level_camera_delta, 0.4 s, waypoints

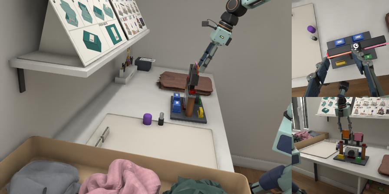R 280 278 1093, -35 94 4, 10 -1 99, 65. Base. Camera 530, 3 38 92, 100 -9 0

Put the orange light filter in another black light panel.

R501510500500500500495 B500500500
